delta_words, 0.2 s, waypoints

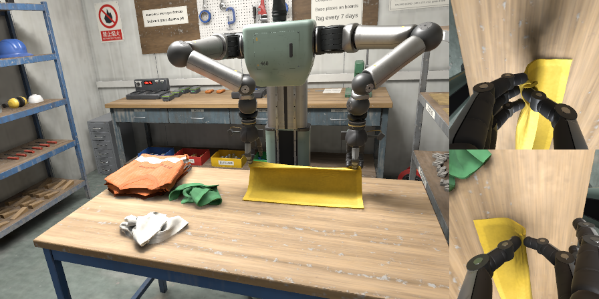R 69 526 1353, 0 100 0, 33 0 94, 2, tips 0 -13 144, 23 78 145, 0 7 143, -23 78 145. L 452 528 1217, -1 100 0, -33 0 -94, 2, tips 0 6 142, 23 -4 144, 0 -13 147, -23 -4 144. Base. Camera 1449, -3 33 94, 100 8 0

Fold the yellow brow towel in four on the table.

R right 6 down 11 away 15 tipaway 0 close 2t500514494i500500500m500485493r500500500 L right 6 down 10 away 15 tipaway 0 close 2t500490495i500501499m500512496r500501499 B500500500
